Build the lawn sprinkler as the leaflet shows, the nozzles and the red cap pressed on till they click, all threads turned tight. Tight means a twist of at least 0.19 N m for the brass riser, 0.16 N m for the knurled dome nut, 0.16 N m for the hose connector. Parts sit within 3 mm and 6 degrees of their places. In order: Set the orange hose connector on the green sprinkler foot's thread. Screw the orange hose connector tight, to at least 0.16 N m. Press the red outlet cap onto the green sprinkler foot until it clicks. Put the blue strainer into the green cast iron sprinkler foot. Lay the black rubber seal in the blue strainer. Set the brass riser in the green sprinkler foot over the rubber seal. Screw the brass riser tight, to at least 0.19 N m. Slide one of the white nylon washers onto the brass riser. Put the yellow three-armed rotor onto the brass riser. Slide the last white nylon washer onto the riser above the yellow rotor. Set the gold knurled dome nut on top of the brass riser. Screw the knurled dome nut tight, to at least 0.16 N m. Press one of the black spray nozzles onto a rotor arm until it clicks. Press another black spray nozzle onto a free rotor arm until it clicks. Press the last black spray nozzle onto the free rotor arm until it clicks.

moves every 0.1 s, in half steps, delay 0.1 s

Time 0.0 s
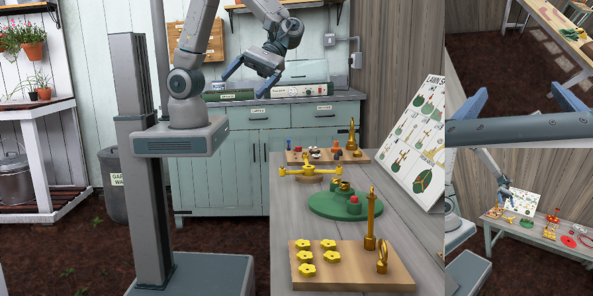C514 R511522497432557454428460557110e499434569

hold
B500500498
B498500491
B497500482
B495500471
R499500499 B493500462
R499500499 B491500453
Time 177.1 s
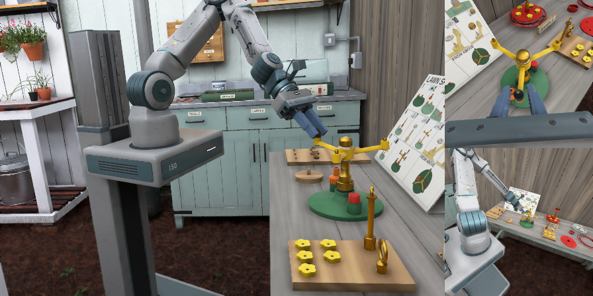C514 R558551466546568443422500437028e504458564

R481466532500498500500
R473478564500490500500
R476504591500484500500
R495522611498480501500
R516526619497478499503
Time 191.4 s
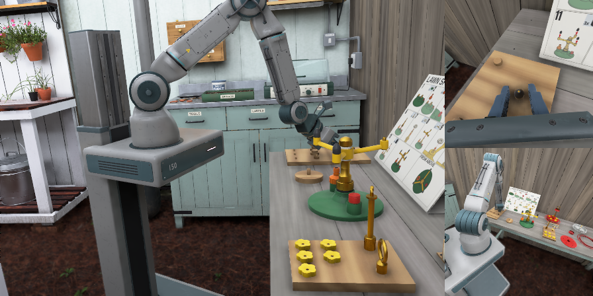C514 R595585540572565524532500405032e523464529

R500500500500500500468
hold
hold
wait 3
R498478496
R498454486500502500500
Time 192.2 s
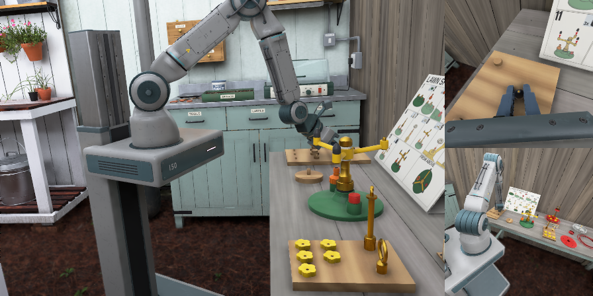C514 R595585540572565524532500405015e522463528

R495438452500508500500
R490438417501512502500
R488438390501516502500
R487436379500518500500
R487442379499518498500
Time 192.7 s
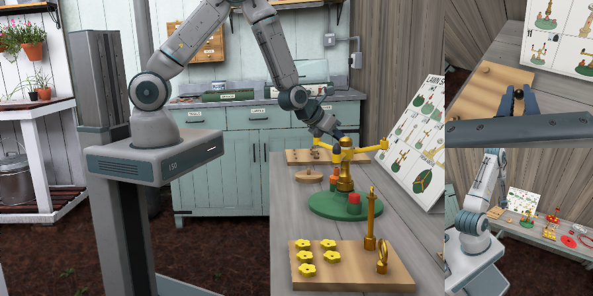C514 R593569522573565518523501403015e511451517

R487448379499518498500
R487452377500518500500
R487450377500520500500
R486450377498520501500
R485452380498518501500
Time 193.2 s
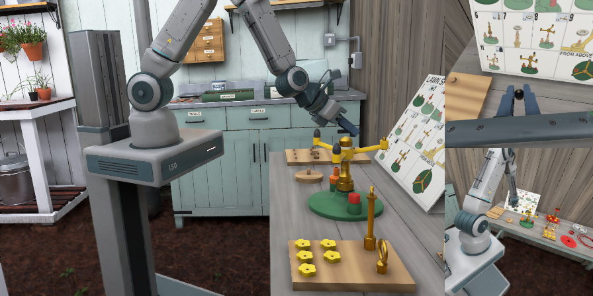C514 R590556491576565505507500400015e499444505

R485458378500518500500
R485462378500520500500
R485466380501520502500
R486468386500518500500
R488482407499514498500
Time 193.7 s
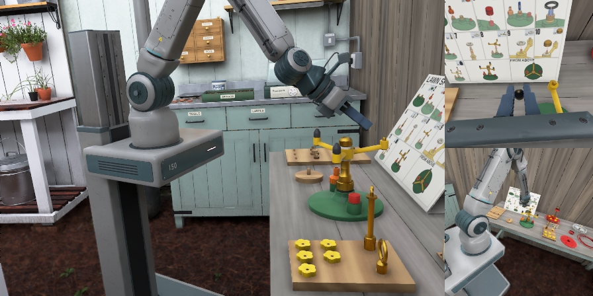C514 R586546461575566493490500400015e492442495

R492498436499508498500
R498506470500504500500
R499502487
hold
hold
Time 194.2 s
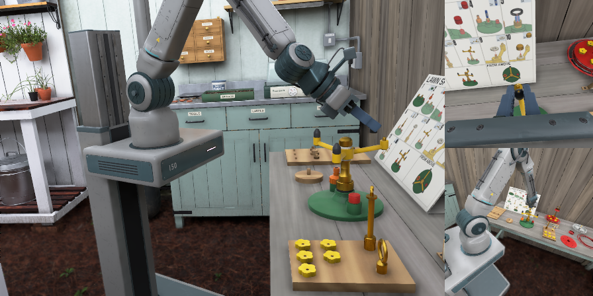C514 R585545449575565489485500401015e492443491

hold
hold
R516504502499500503500
R530506500499500507500
R541510500499500509500
R536510498501500508500
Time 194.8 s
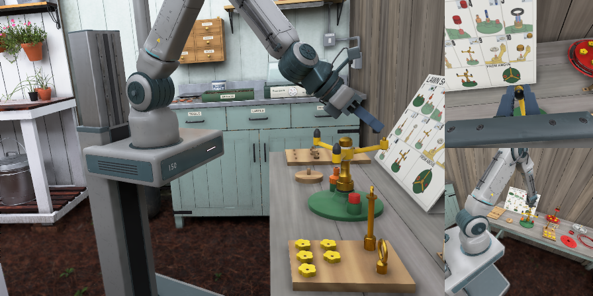C514 R589546449573567489485499401015e494445490

R522512499500500504500
R508514499
R501514502
R498514501
R496512500
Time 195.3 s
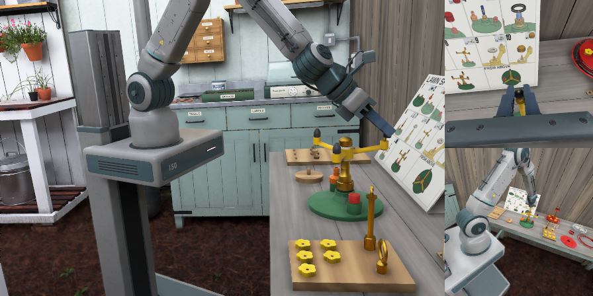C514 R593549449571569489485499401015e497447489

R493506499
R488506498
R487506499
R488506498
hold
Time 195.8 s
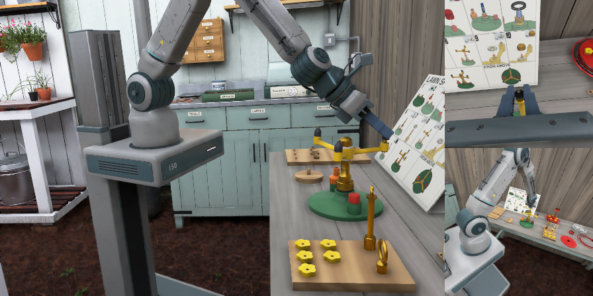C514 R591550449572569489485499401015e497447489

hold
R496512500
R497518499
R498524501502500504500
R496528500501500506500
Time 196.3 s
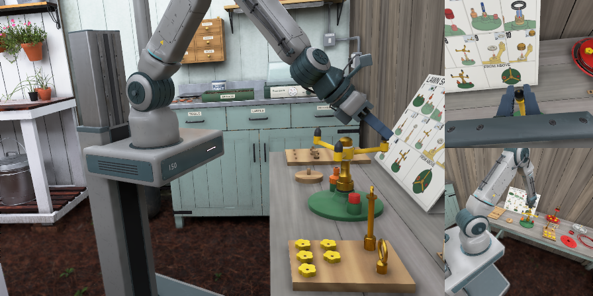C514 R592550449572568488485499401015e498447489

R496534500
R496538500
R496538500
R496530500501500508500
R496530500
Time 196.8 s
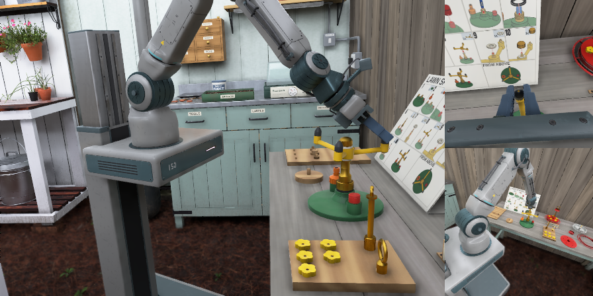C514 R592552449572568488485499401015e499448489

hold
R496526500
R496514500501500502500
R494500501501500497500
R494486501502500495500
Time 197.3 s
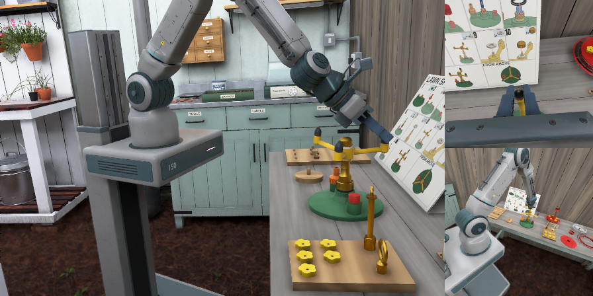C514 R592552449573568489486499401015e498448489

R494476501501500493500
R496478500
hold
R500496500
hold
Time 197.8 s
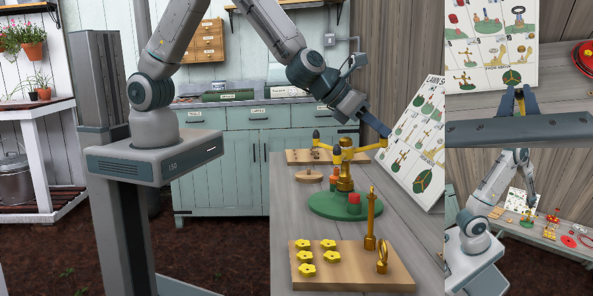C514 R591549449575566489485500401015e496446490

hold
hold
R501504502500500496500
R503510501501500491500
R500512500
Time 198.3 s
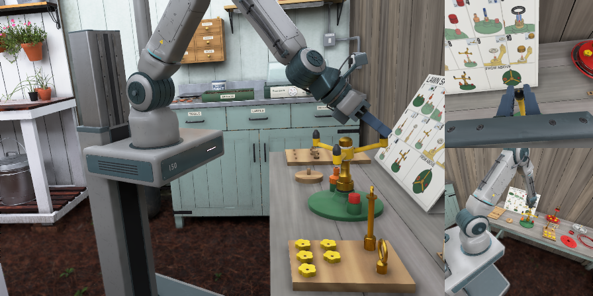C514 R591549449576564489485500401015e498447490

R500508500499500498513
hold
hold
hold
hold
hold
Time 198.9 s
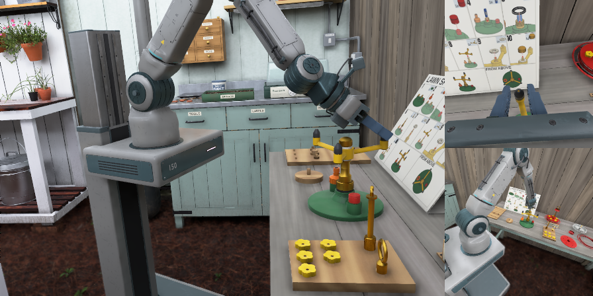C514 R591550449577563489486500401028e498447490

R486478502
R471454504500502500504
R454440513503510503500
R446442526506520508508
R433446542509534516500
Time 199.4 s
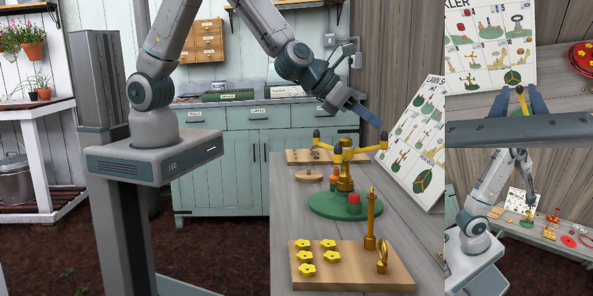C514 R583540452575565485479502402040e488439496

R421448554511546519508
R412450559510554518500
R410450560509558516508
R411450562506560513500
R413450557502558510504
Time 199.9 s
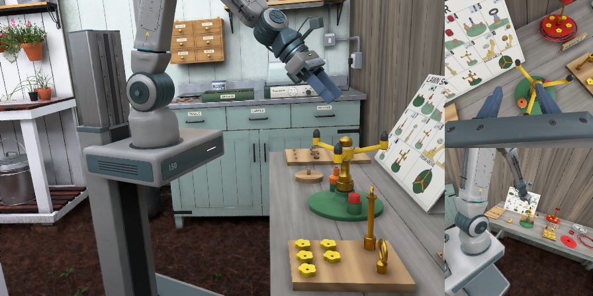C514 R561527466552576461437503422056e466428515

R429458548499550507500
R448470535497538503500
R471484519499520503500
R490496507499508503500
hold
